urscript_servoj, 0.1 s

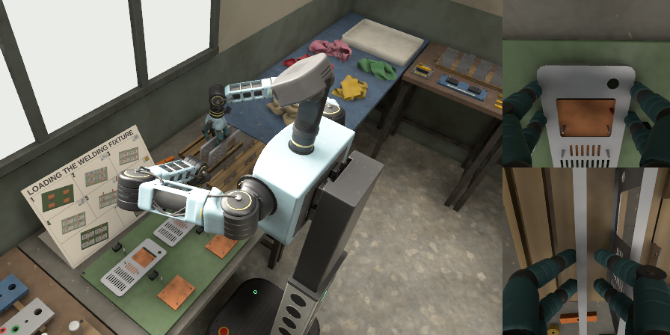R joints 77 46 -93 85 -98 77 39, 522 -248 66, 0 0 -100, -100 -2 0, 16, tips 19 -16 131, 19 16 131, -19 16 131, -19 -16 131. L joints 85 22 -118 106 -104 64 -92, 372 57 9, 0 2 -100, -100 -1 0, 85, tips 19 50 132, 19 -51 132, -19 -51 132, -19 51 132. Torso joints 764. Base. Camera -224 728 1139, 35 -62 -70, -81 -58 10
servoj([1.3420, 0.8047, -1.6245, 1.4776, -1.7135, 1.3380, 0.6779]) # right
rq_move(219) # right
set_thumb([0.019, -0.016, 0.131]) # right
set_index([0.019, 0.016, 0.131]) # right
set_middle([-0.019, 0.016, 0.131]) # right
set_ring([-0.019, -0.016, 0.131]) # right
servoj([1.4893, 0.3926, -2.0637, 1.8427, -1.8081, 1.1147, -1.6013]) # left
rq_move(60) # left
set_thumb([0.019, 0.050, 0.132]) # left
set_index([0.019, -0.051, 0.132]) # left
set_middle([-0.019, -0.051, 0.132]) # left
set_ring([-0.019, 0.051, 0.132]) # left
set_torso([0.764])
set_base([0.000, 0.000, 0.0000])

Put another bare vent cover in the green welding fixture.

servoj([1.3422, 0.8044, -1.6242, 1.4767, -1.7135, 1.3377, 0.6774]) # right
rq_move(234) # right
set_thumb([0.019, -0.011, 0.131]) # right
set_index([0.019, 0.011, 0.131]) # right
set_middle([-0.019, 0.011, 0.131]) # right
set_ring([-0.019, -0.012, 0.131]) # right
servoj([1.4865, 0.3881, -2.0628, 1.8324, -1.7978, 1.1181, -1.6105]) # left
rq_move(94) # left
set_thumb([0.019, 0.039, 0.133]) # left
set_index([0.019, -0.034, 0.133]) # left
set_middle([-0.019, -0.033, 0.133]) # left
set_ring([-0.019, 0.034, 0.133]) # left
set_base([0.000, 0.000, -0.0002])
